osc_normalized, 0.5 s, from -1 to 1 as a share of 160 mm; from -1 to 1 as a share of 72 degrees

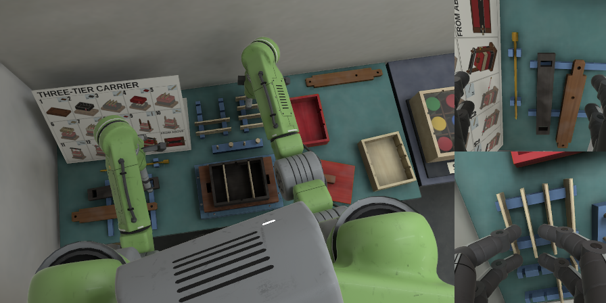R 560 -141 88, -1 1 -100, -98 18 1, 17, tips 18 -17 147, 18 16 146, -18 16 146, -18 -17 146. L 392 210 145, 0 0 -100, -100 0 0, 126, tips 18 74 147, 18 -74 147, -18 -74 147, -18 74 147. Base. Camera 94 4 1235, 26 -3 -96, -15 -99 -1

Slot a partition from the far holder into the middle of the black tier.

[0.161, -0.034, -0.065, -0.005, 0.004, 0.110, 0.73, 0.000, 0.000, 0.000, 0.000, 0.000, 0.000, 0.000, 0.000, 0.000, 0.000, 0.000, 0.000, 0.000, 0.000, 0.000, 0.000, 0.000, 0.000, -1.00, 0.000, 0.000, 0.000, 0.000, 0.000, 0.000, 0.000, 0.000, 0.000, 0.000, 0.000, 0.000, 0.000, 0.000, 0.000]
